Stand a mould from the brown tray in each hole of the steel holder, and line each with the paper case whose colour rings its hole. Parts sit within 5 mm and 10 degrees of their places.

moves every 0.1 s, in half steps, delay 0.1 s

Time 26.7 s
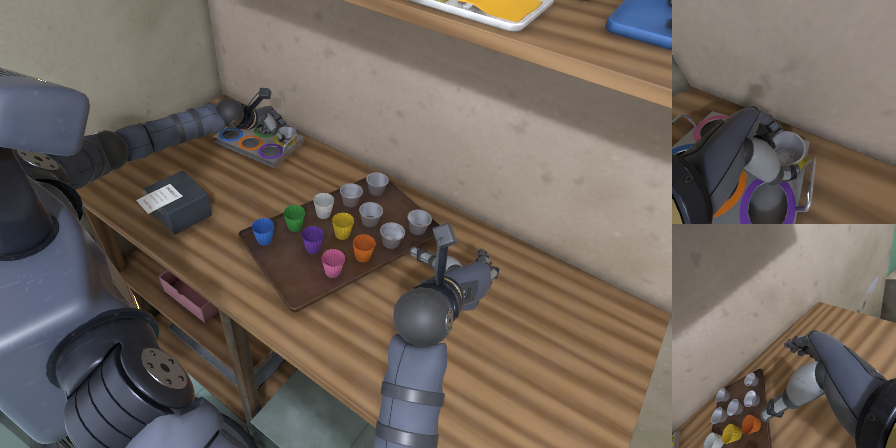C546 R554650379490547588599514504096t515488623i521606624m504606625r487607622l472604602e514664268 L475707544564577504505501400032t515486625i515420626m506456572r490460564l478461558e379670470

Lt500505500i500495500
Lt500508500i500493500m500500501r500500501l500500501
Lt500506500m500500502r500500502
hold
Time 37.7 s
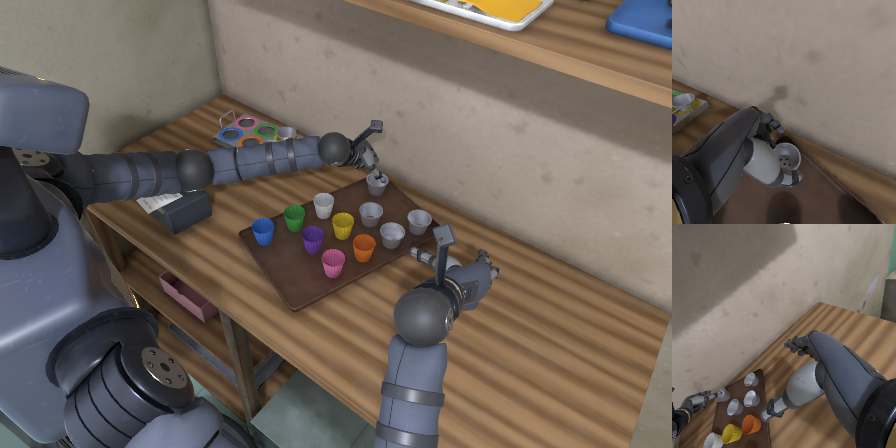C546 R554650379490547588599514504096t515488623i521606624m504606625r487607622l472604602e514664268 L538695492561579506510500401045t515495625i515412626m506456574r490459566l479461559e431668452

hold
L500500500
hold
L500504500
L500518500
L500534500
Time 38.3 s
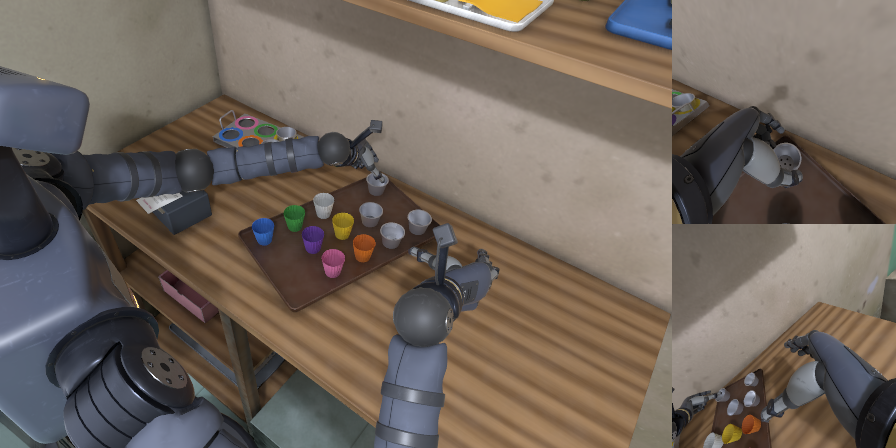C546 R554650379490547588599514504096t515488623i521606624m504606625r487607622l472604602e514664268 L538696492561579506510500401045t515495625i515412626m506456574r490459566l479461559e431668452

L500538500
L500534500t500497500i501502500
L500526500i501503500
L500516500t500497500i500503500
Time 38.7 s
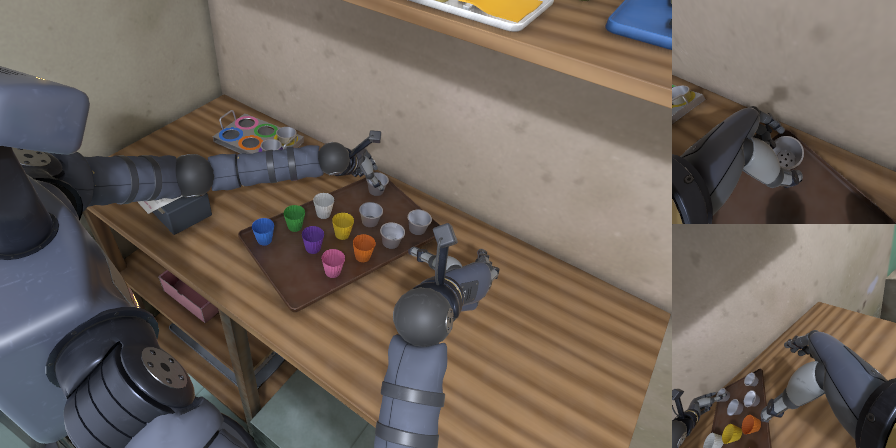C546 R554650379490547588599514504096t515488623i521606624m504606625r487607622l472604602e514664268 L538704492561579506510500401044t515493625i515413626m506456574r490459566l479461559e431671450

L500506500t500497500i500504500
L500502500t500500499i500501500
Lt500499500i500501500m500500499r500500499l500500499
Lt500496500i500504500m500500501r500501500l500501500
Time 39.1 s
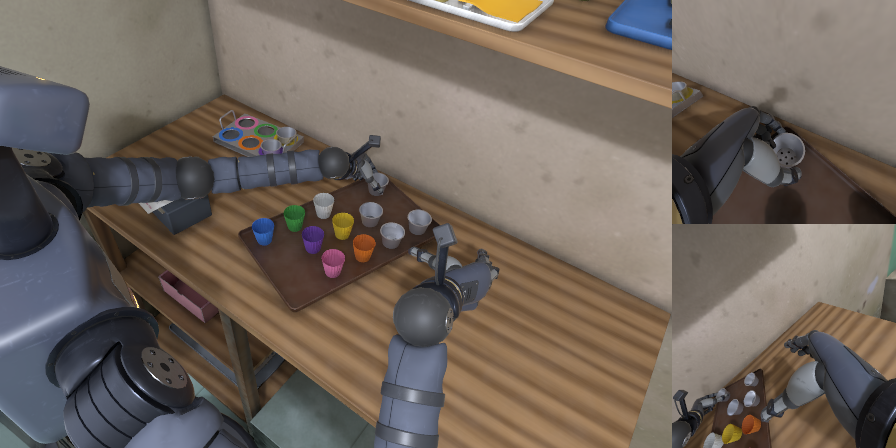C546 R554650379490547588599514504096t515488623i521606624m504606625r487607622l472604602e514664268 L538706492561579506510500401040t515491624i515416626m506456574r490459565l479461559e431671450

Lt500495500l500500501
Li500504500m500500501r500500501l500500501
Lt500496500i500505500
Lt500499500i500502500m500500499l500500499
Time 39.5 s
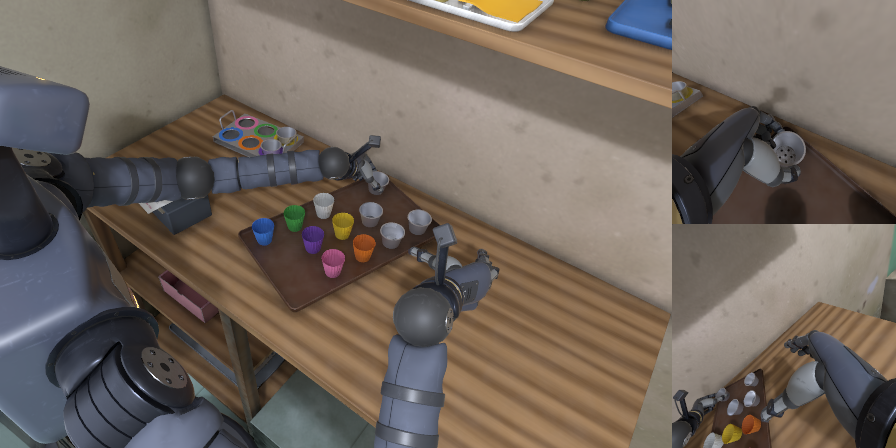C546 R554650379490547588599514504096t515488623i521606624m504606625r487607622l472604602e514664268 L538706492561579506510500401034t515487624i515420626m506457575r490460566l478461560e431671450

Lm500500498r500500498
Lm500500497l501500498
Lt500497500i500502500
hold
Lr500500499
L500496500
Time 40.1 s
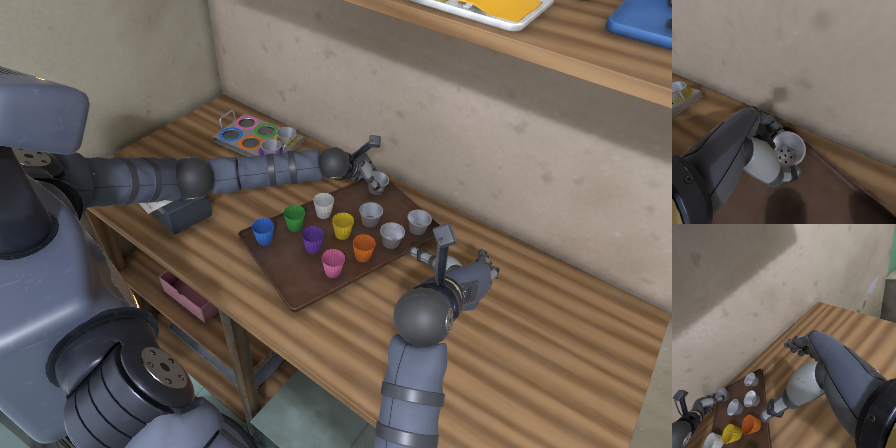C546 R554650379490547588599514504096t515488623i521606624m504606625r487607622l472604602e514664268 L538706492561579506510500401034t515487624i515420626m506456572r490460564l479461558e431671450

L497478501t500498500l500499499
L492456505
L473442522e475486533
L449442538500498500500e457488546
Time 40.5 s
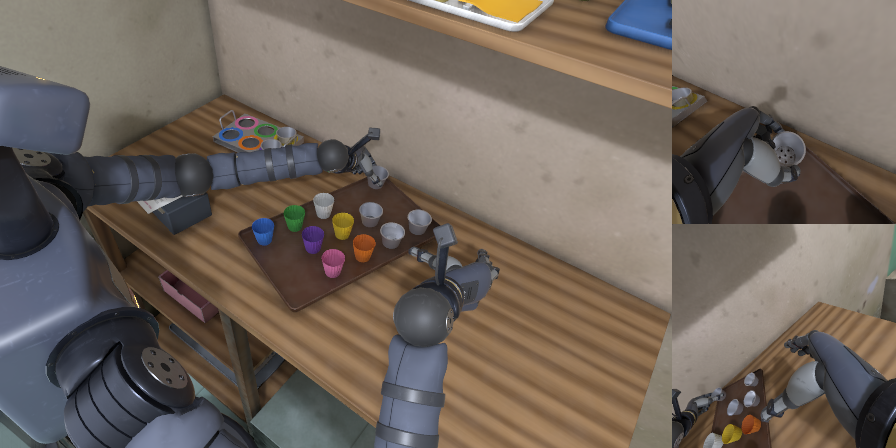C546 R554650379490547588599514504096t515488623i521606624m504606625r487607622l472604602e514664268 L534696495561579506511500401034t515487625i515420626m506456572r490460563l479460557e429669453

L431454553500496500500e442496546
L422468560500496500500e434500543
L418480565500496500500e429502539
L418486565498496499500e426500536
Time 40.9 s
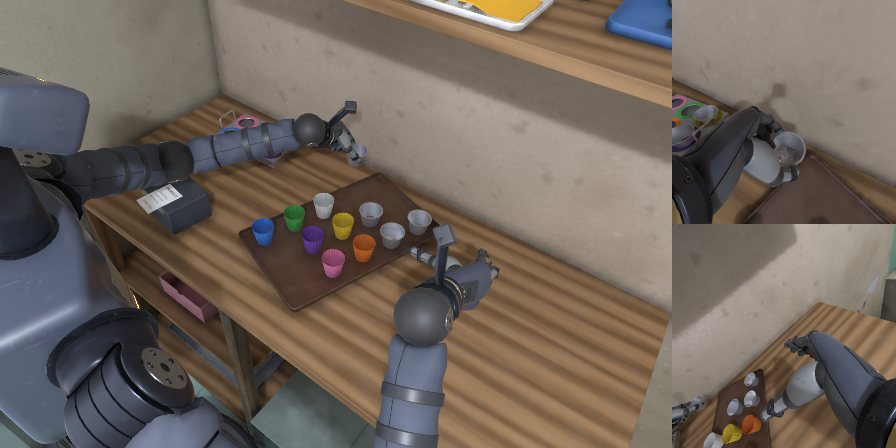C546 R554650379490547588599514504096t515488623i521606624m504606625r487607622l472604602e514664268 L519690507561579508514500401034t515487625i515420626m506456572r490460563l479460557e415669463

L416492564498496499500
L415496566
L415498566500496500500
L416498564
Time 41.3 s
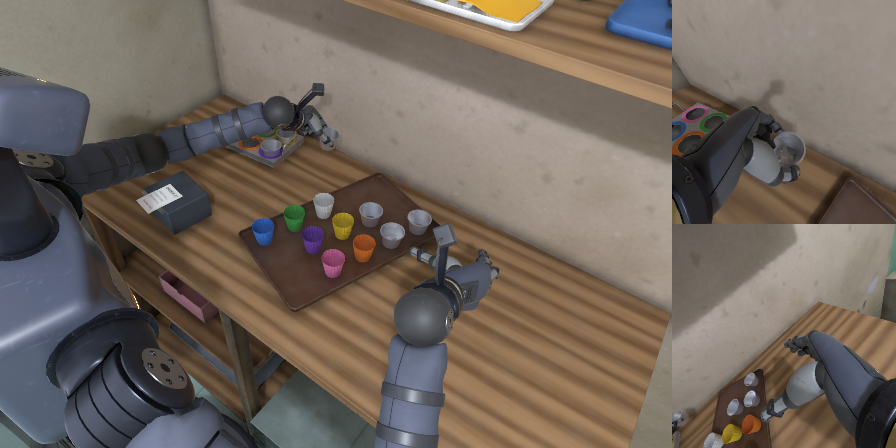C546 R554650379490547588599514504096t515488623i521606624m504606625r487607622l472604602e514664268 L500688521561578510516499401034t515487625i515420626m506456572r490460563l479460557e399669469

L416500564498496499500e431488519
L416500564498496499500e434484516
L415502566500496500500e437484513
L416504564500496500500
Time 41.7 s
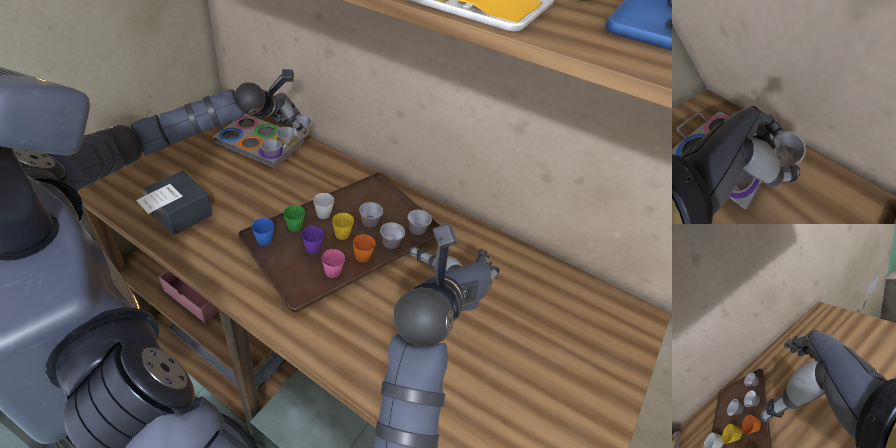C546 R554650379490547588599514504096t515488623i521606624m504606625r487607622l472604602e514664268 L479689537561578511520499402034t515487625i515420626m506456572r490460563l479460557e385666472

L416504564500496500500
L420504564500496500500
L427510556500496500500
L440510546500496500500
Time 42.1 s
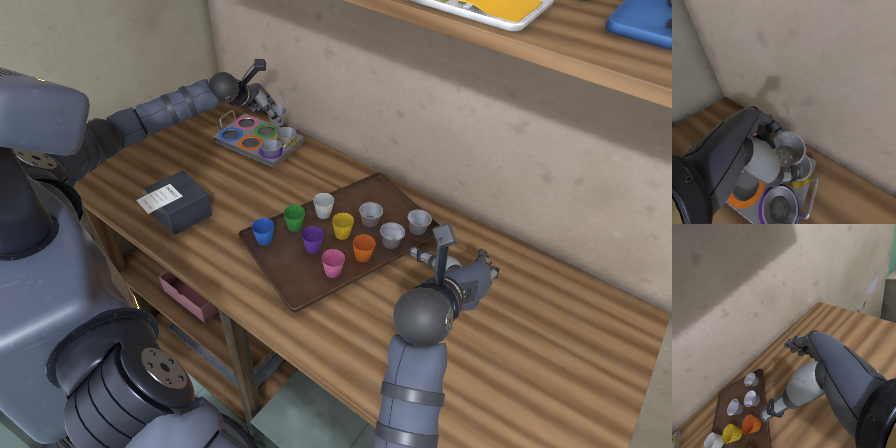C546 R554650379490547588599514504096t515488623i521606624m504606625r487607622l472604602e514664268 L465690549561578512522498402034t515487625i515420626m506456572r490460563l479460557e374663473

L461512530
L478512517500498500500
L491508507
hold
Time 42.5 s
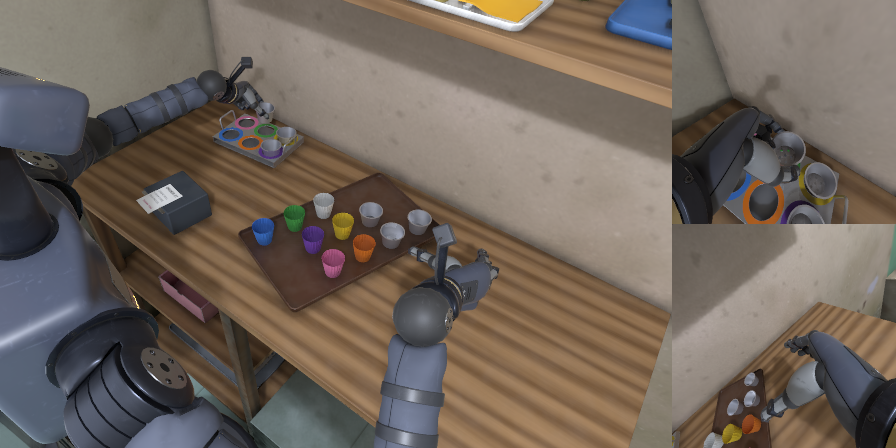C546 R554650379490547588599514504096t515488623i521606624m504606625r487607622l472604602e514664268 L459692554561578513523498403034t515487625i515420626m506456572r490460563l479460557e372663473

L498500499
hold
L500504500
L501522498
L501544498e500508496
L502550501
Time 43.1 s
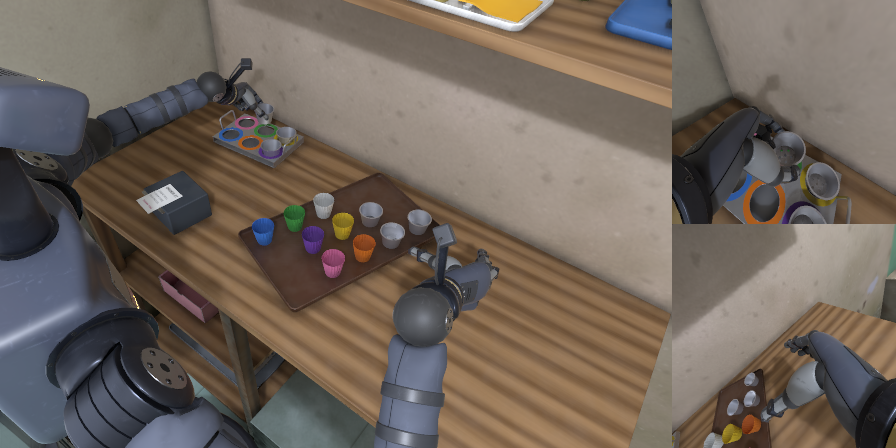C546 R554650379490547588599514504096t515488623i521606624m504606625r487607622l472604602e514664268 L458696553561578513523498403034t515487625i515420626m506456572r490460563l479460557e371664472

L500546500
L501538498
L500526500
L500514500t500499500i500501500
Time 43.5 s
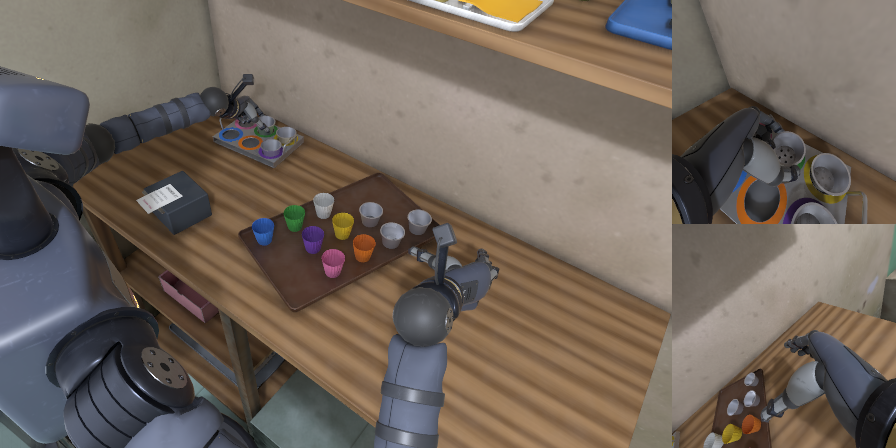C546 R554650379490547588599514504096t515488623i521606624m504606625r487607622l472604602e514664268 L459705553561578513523498403034t515487625i515420626m506456572r490460563l479460557e373667471

L500508500t500501500i500499500
Lt500502500i500498500
Lt500504500i500496500
Lt500506500i500494500
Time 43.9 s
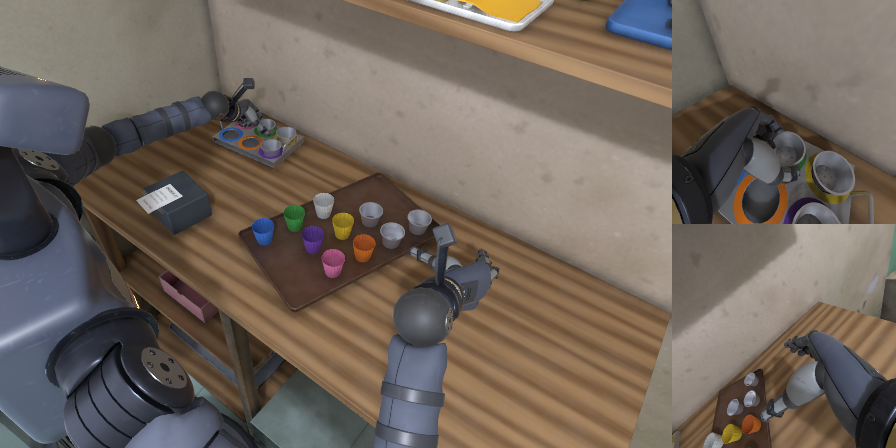C546 R554650379490547588599514504096t515488623i521606624m504606625r487607622l472604602e514664268 L459707554561578513523498403036t515489625i515419626m506456572r490460563l479460557e373667471

Li500494500m500500501r500500501l500500501
Lm500500502r500500502l500500502
hold
L501488498
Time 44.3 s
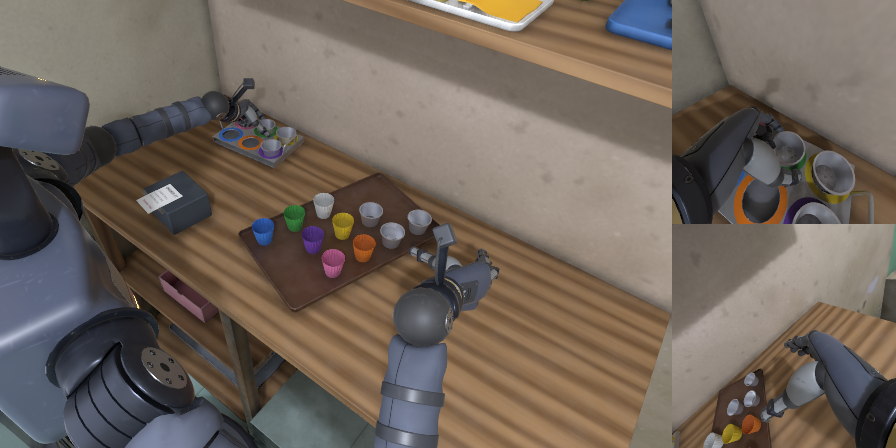C546 R554650379490547588599514504096t515488623i521606624m504606625r487607622l472604602e514664268 L459707554561578513523498403044t515494625i515412626m506457573r490460565l479460558e373667471

L502466494m500500501r500500501l500501501
L516454480499502502500
L537454454500506504500
L556462431499510508500
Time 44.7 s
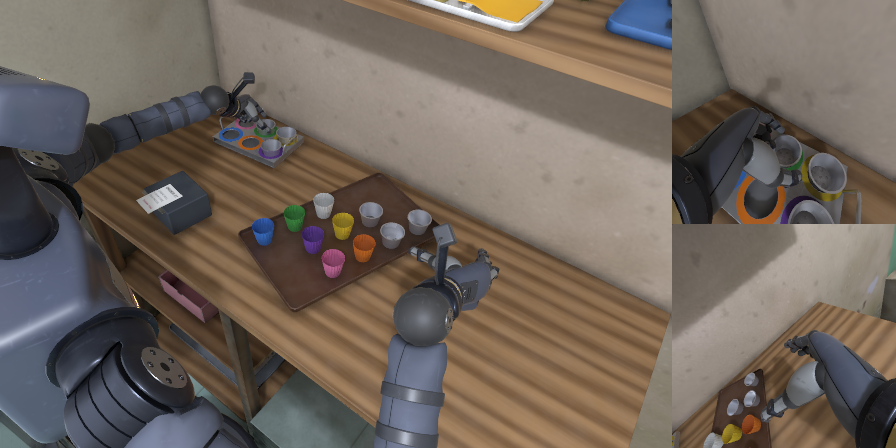C546 R554650379490547588599514504096t515488623i521606624m504606625r487607622l472604602e514664268 L461700550560579512522498403045t515494624i515412626m506457574r490460566l479461560e373666472

L564474422500510511500e523500502
L567482419500510511500e529500502
L568488417501510509500
L566492416500512511500
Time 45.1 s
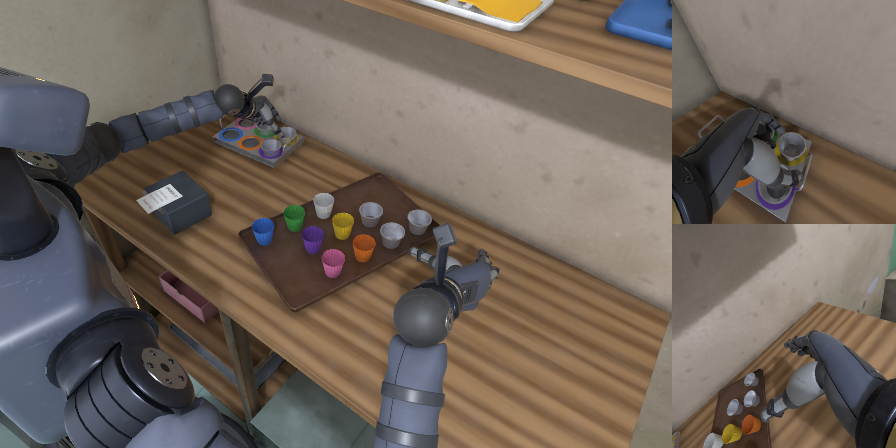C546 R554650379490547588599514504096t515488623i521606624m504606625r487607622l472604602e514664268 L475694533555583508515500401045t515494624i515412626m506457574r490460566l479461560e379666472

L566494416500512511500
L567494419500510511500
L568496417498510510500
L568498417498512510500e559502490
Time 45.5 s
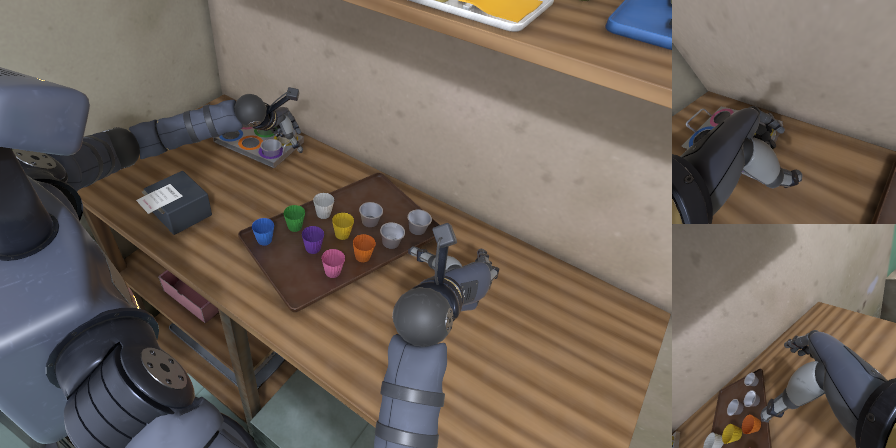C546 R554650379490547588599514504096t515488623i521606624m504606625r487607622l472604602e514664268 L489693515549587505507501400045t515494624i515412626m506457574r490460566l479461560e391669470

L566500416500512511500e563500487
L565498418500510511500e567500482
L566498416500510511500e571500478
L568500417501510509500e572500474
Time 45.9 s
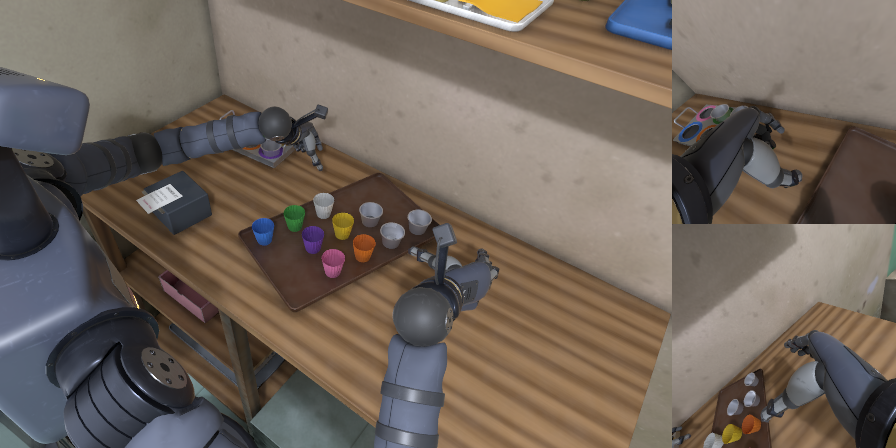C546 R554650379490547588599514504096t515488623i521606624m504606625r487607622l472604602e514664268 L503693496542591501499501400045t515494624i515412626m506457574r490460566l479461560e406669467

L568500417501510509500e573498470
L566500416500512511500e575494466
L566498416500512511500e576488463
L566500416500510511500e574486457
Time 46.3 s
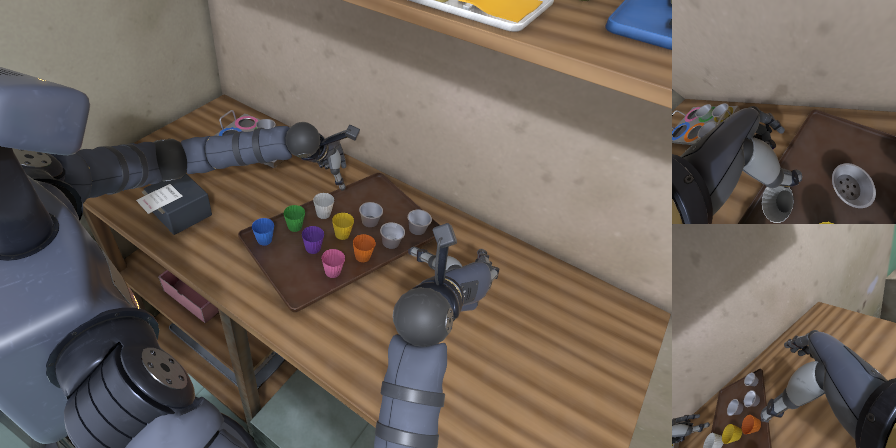C546 R554650379490547588599514504096t515488623i521606624m504606625r487607622l472604602e514664268 L520693475534594498489501401045t515494624i515412626m506457574r490460566l479461560e422668459

L565500418500510511500e574484451
L567502419501510509500e574482447
L568502417501510509500e571478442
L560502422499510508500
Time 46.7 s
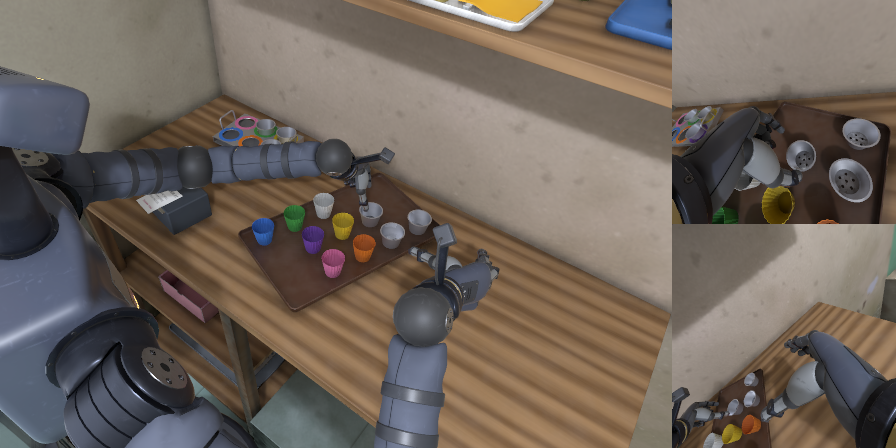C546 R554650379490547588599514504096t515488623i521606624m504606625r487607622l472604602e514664268 L532694459527596496483501401045t515494624i515412626m506457574r490460566l479461560e439664447

L551502434499508508500
L538506450500506506500
L525506467501504503500e525482473
L513504483e512486490
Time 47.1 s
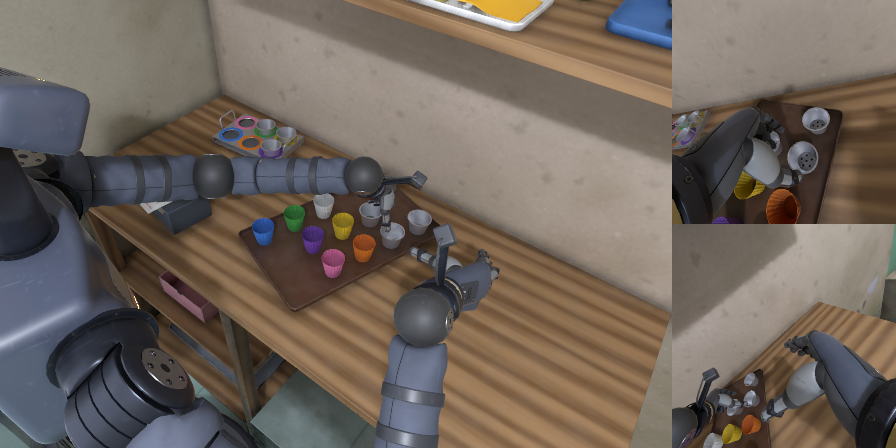C546 R554650379490547588599514504096t515488623i521606624m504606625r487607622l472604602e514664268 L542695446521598495477500403045t515494624i515412626m506457574r490460566l479461560e448659438

L504500495500502500500
hold
hold
L501518503e499500502
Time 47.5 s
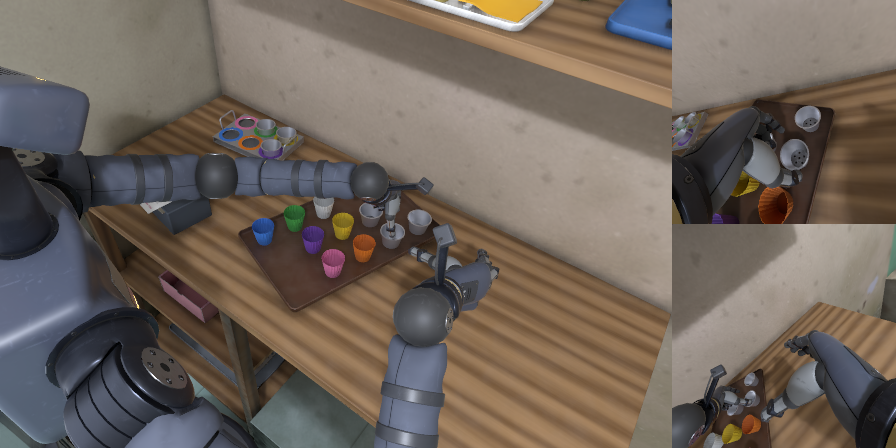C546 R554650379490547588599514504096t515488623i521606624m504606625r487607622l472604602e514664268 L544695444521598495476500403045t515494624i515412626m506457574r490460566l479461560e448658437

L501538503e500498504
L499540502e498500506
L499534502t500497500i500501500e498496506
L499524502t500496500i500502500e500494504
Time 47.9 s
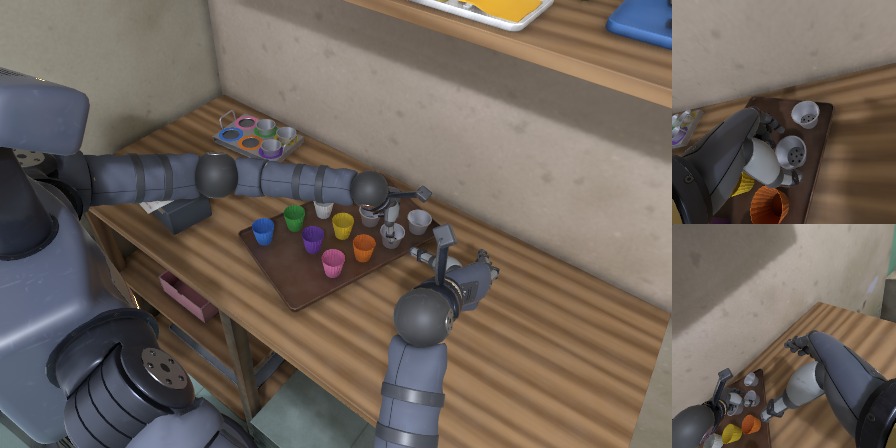C546 R554650379490547588599514504096t515488623i521606624m504606625r487607622l472604602e514664268 L544702445521598495476500403045t515494624i515412626m506457574r490460566l479461560e448658438

L497514501t500496500e501498503
L498508499t500497500i500503500e502498501
hold
Li500503500
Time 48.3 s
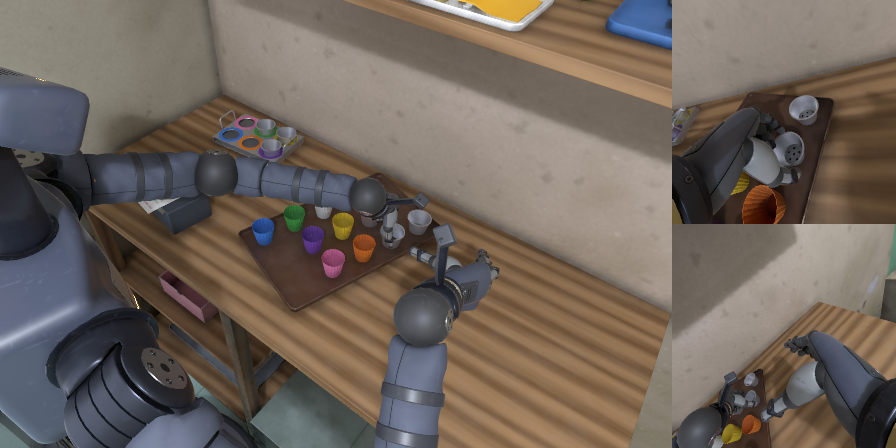C546 R554650379490547588599514504096t515488623i521606624m504606625r487607622l472604602e514664268 L544705445521598495476500403039t515490625i515415626m506457574r490460566l479461560e448657439

Lt500499500i500500499m500500499r500500499l500500499
Lt500498500i500501500m500500501r499500500l501500500
Lt500496500i500504500m500500501
Li500505500m500500501r500500501
Lt500496500
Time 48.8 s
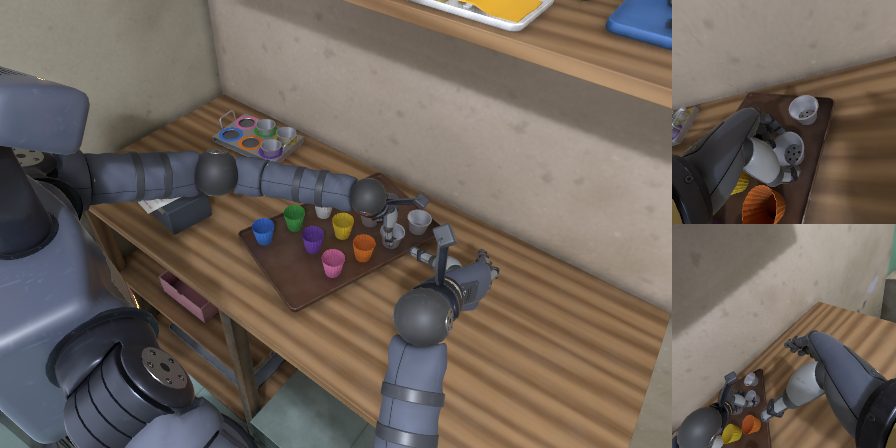C546 R554650379490547588599514504096t515488623i521606624m504606625r487607622l472604602e514664268 L544705445521598495476500403035t515487625i515418626m506457575r490460566l479461560e448657439

Lt500499500i500501500m500500499r500500499l500500499
Lm500500498
Lm500500497r500500498l500499498
Lt500497500i500502500
hold
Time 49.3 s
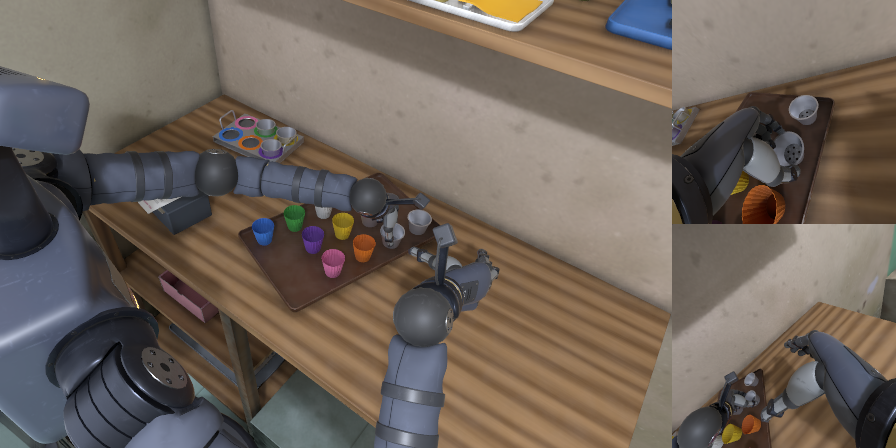C546 R554650379490547588599514504096t515488623i521606624m504606625r487607622l472604602e514664268 L544705445521598495476500403035t515487625i515418626m506457572r490460564l479460558e448657439

Lm500500499r500499499
L500496500
L499476502
L493454508
L473440531
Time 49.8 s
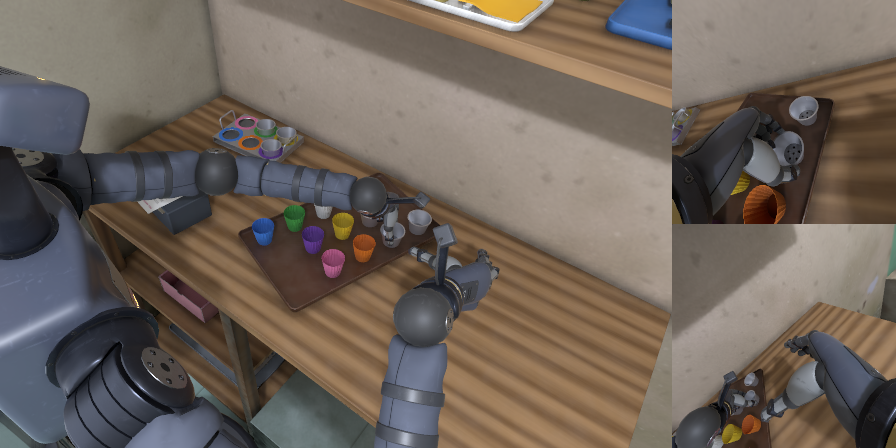C546 R554650379490547588599514504096t515488623i521606624m504606625r487607622l472604602e514664268 L544702445521598495476500403034t515487625i515418626m506457571r490459563l479460558e447656440

L453440555
L440452573499498502500
L433468581e437492570
L429482584e429496569
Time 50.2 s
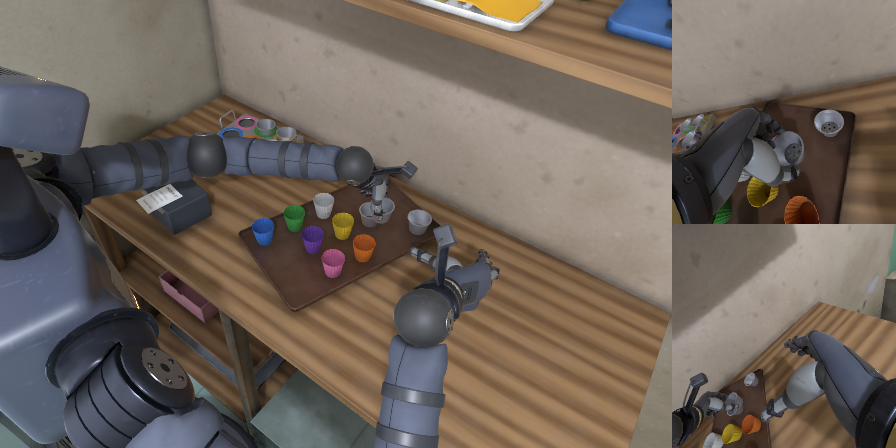C546 R554650379490547588599514504096t515488623i521606624m504606625r487607622l472604602e514664268 L533690457520598495477500403034t515487625i515418626m506457571r490459563l479460558e437653454

L428488584e425502561
L428492584500498500500e426502553
L427496586e424498548
L429498586e424498542
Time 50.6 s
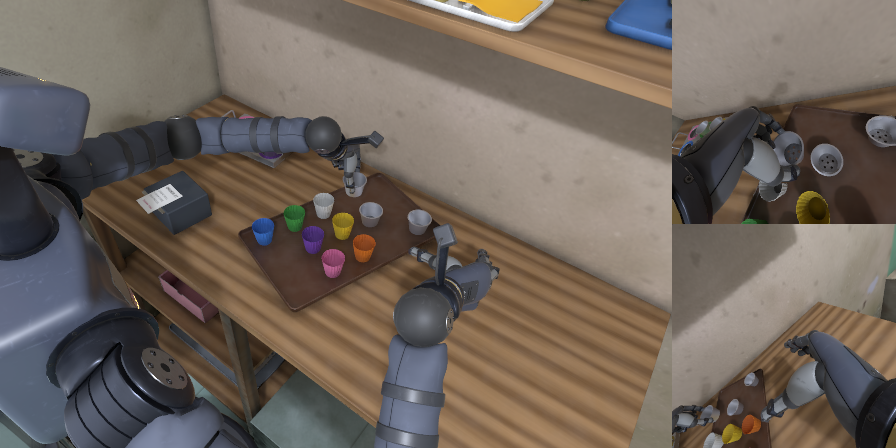C546 R554650379490547588599514504096t515488623i521606624m504606625r487607622l472604602e514664268 L517688476520598495478500402034t515487625i515418626m506457571r490459563l479460558e420654467

L429500586e426498536
L427502586500498500500e426496532
L428500584
L429498584
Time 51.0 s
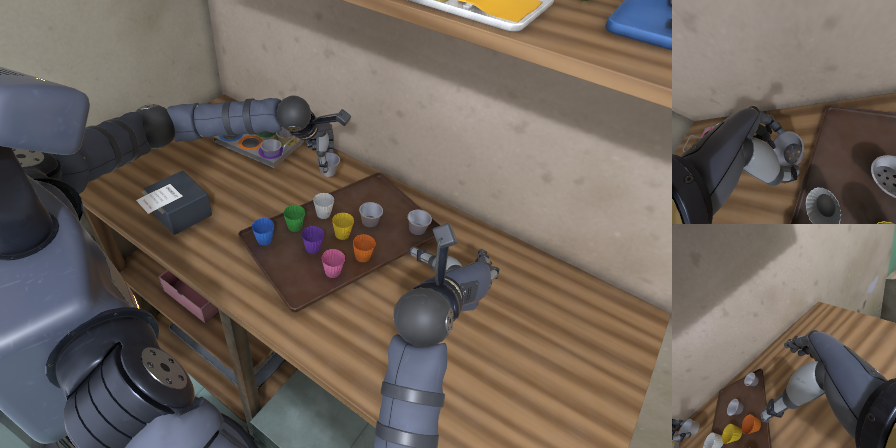C546 R554650379490547588599514504096t515488623i521606624m504606625r487607622l472604602e514664268 L501688495520598495479500402034t515487625i515418626m506457571r490459563l479460558e404653474

L429498586
L427500586500498500500
L428500584e442488512
L429500586502498501500e445484509
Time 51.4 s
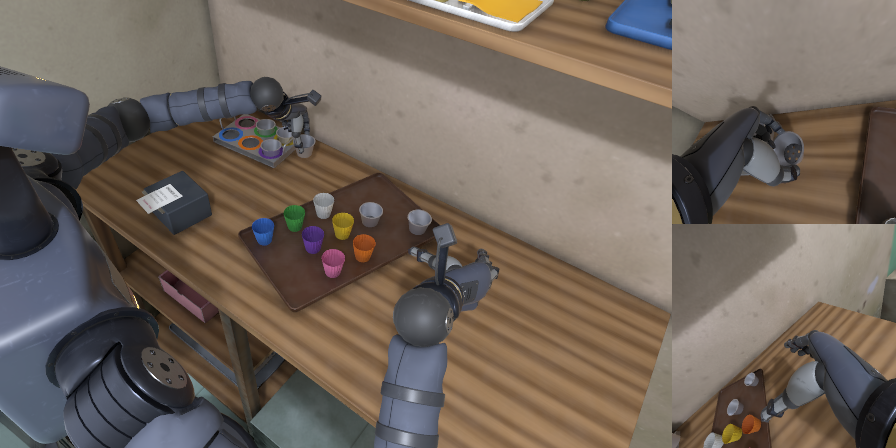C546 R554650379490547588599514504096t515488623i521606624m504606625r487607622l472604602e514664268 L484688516520598495479500402034t515487625i515418626m506457571r490459563l479460558e390651477

L429500586
L428502584500498500500
L428502584
L427502586
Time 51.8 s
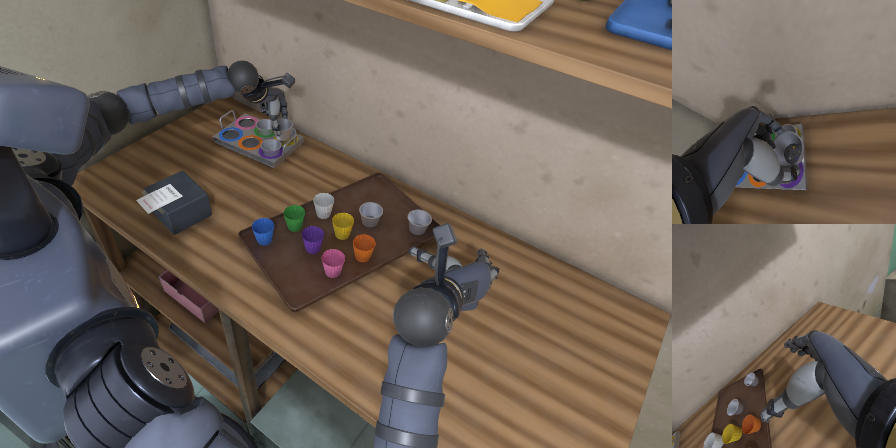C546 R554650379490547588599514504096t515488623i521606624m504606625r487607622l472604602e514664268 L470688532520598496480500402034t515487625i515418626m506457571r490459563l479460558e380649478

L429502586
L429504584502498501500
L430506583
L437506575e499488502
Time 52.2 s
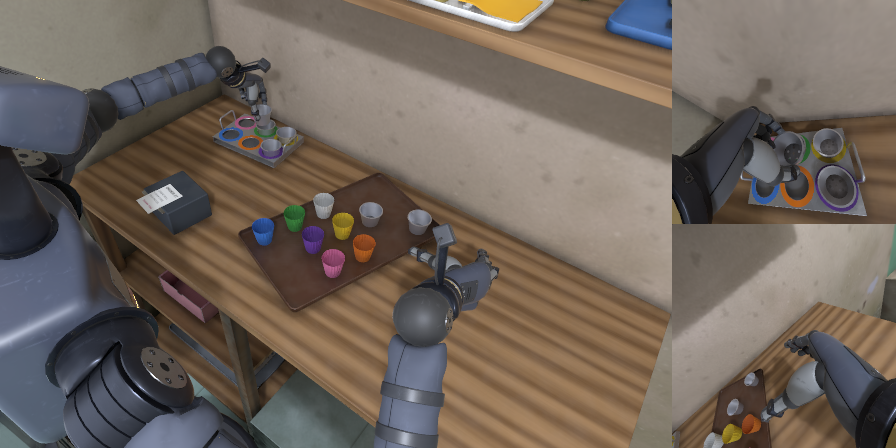C546 R554650379490547588599514504096t515488623i521606624m504606625r487607622l472604602e514664268 L452689554520598496481500402034t515487625i515418626m506457571r490459563l479460558e377648478

L447508561501498498500
L463510542
L480512524
L492508510
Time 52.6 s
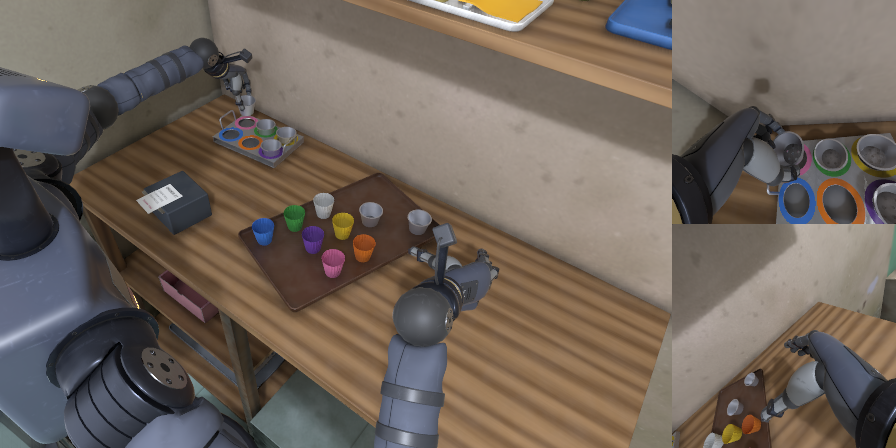C546 R554650379490547588599514504096t515488623i521606624m504606625r487607622l472604602e514664268 L444691563521598496482500402034t515487625i515418626m506457571r490459563l479460558e379647478

hold
hold
L500498500
hold
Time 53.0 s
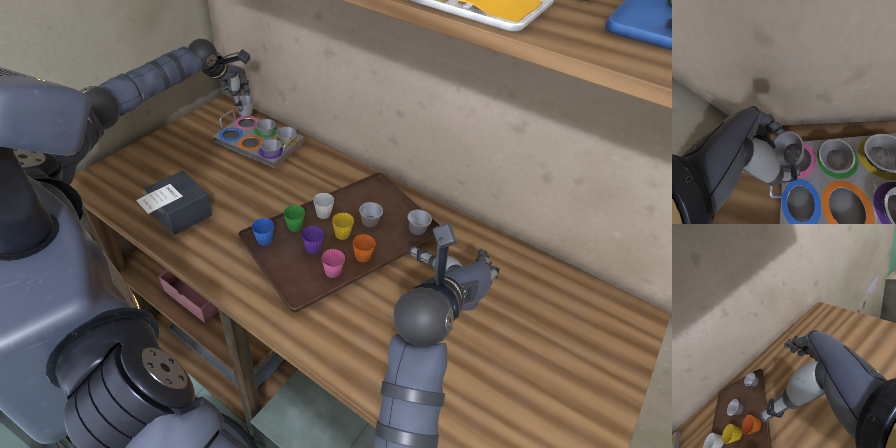C546 R554650379490547588599514504096t515488623i521606624m504606625r487607622l472604602e514664268 L443692564520598496482500402034t515487625i515418626m506457571r490459563l479460558e379647478

L500512500
L501532498
L501546498
L500548500
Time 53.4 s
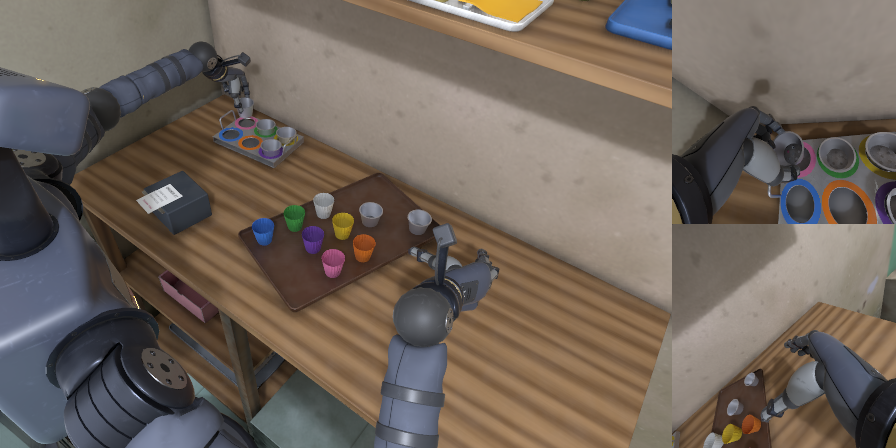C546 R554650379490547588599514504096t515488623i521606624m504606625r487607622l472604602e514664268 L444698564520598496482500402034t515487625i515418626m506457571r490459563l479460558e379649478

L499542502
L500530500
L500518500t500499500i500501500
L500510500499500502500t500499500i500501500
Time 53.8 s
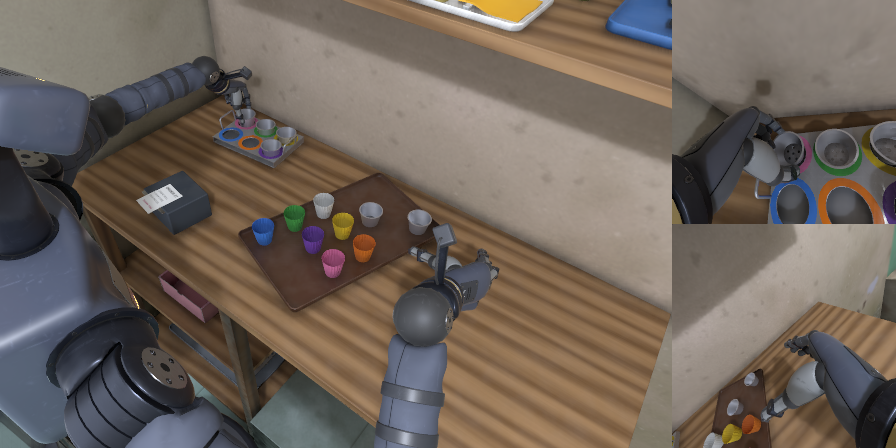C546 R554650379490547588599514504096t515488623i521606624m504606625r487607622l472604602e514664268 L444705564520598496482500402034t515487625i515418626m506457571r490459563l479460558e381652477

L500506500t500502500i500498500
Lt500503500i500497500
L498500499t500504500i500496500
Lt500505500i500496500m500500501r500500501
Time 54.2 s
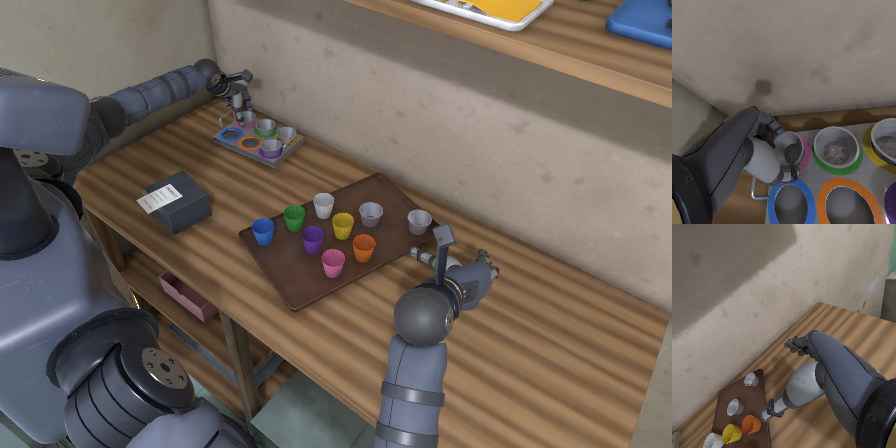C546 R554650379490547588599514504096t515488623i521606624m504606625r487607622l472604602e514664268 L444706564520598496482500402038t515489625i515416626m506457571r490459563l479460558e381652477

Lt500504500m500500502r500500502l500501501
Lt500503500
L503488497m500500502l500500501
L507468492501500498500l500500501
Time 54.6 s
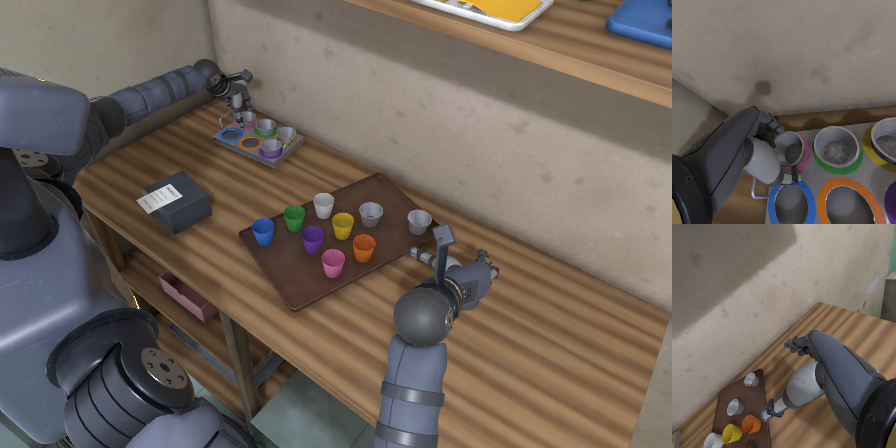C546 R554650379490547588599514504096t515488623i521606624m504606625r487607622l472604602e514664268 L444706564520598496482500402044t515493625i515413626m506457573r490459565l479461558e381652477

L524458477500500496500
L550464453498502493500r500501501
L572476433498502493500
L579486427497502492500e500498500
